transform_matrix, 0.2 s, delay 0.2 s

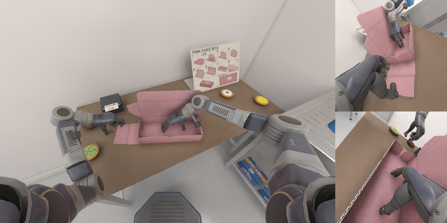R 484 -35 15, -2 3 -100, -4 100 4, 96, tips 15 -13 122, 24 106 124, 6 107 125, -10 40 66, -21 39 60. L 450 265 70, 1 -27 -96, -49 84 -24, 26, tips 16 -19 107, 16 -75 107, 6 -44 74, -10 -41 65, -21 -39 59. Base. Head 0 50. Camera 107 1 630, 64 0 -77, 0 -100 0
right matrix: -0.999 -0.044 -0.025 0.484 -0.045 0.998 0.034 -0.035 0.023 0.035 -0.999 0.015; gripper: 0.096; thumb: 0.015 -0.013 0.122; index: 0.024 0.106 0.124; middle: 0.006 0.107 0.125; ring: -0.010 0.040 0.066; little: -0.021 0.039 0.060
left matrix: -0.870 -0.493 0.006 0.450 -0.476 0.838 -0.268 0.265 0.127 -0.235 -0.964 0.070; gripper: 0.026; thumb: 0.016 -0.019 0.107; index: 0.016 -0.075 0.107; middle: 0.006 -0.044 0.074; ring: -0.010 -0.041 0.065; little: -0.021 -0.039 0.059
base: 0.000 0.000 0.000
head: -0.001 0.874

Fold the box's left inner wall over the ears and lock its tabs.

right matrix: -0.998 -0.054 -0.038 0.482 -0.054 0.999 -0.007 -0.041 0.039 -0.005 -0.999 0.000; gripper: 0.090; thumb: 0.013 -0.007 0.123; middle: 0.007 0.081 0.127; ring: -0.010 0.040 0.065; little: -0.021 0.039 0.059
left matrix: -0.949 -0.314 -0.001 0.453 -0.307 0.929 -0.205 0.272 0.065 -0.194 -0.979 0.057; gripper: 0.027; thumb: 0.017 -0.017 0.107; index: 0.016 -0.076 0.108; middle: 0.006 -0.043 0.075; ring: -0.010 -0.041 0.066
head: 0.001 0.874
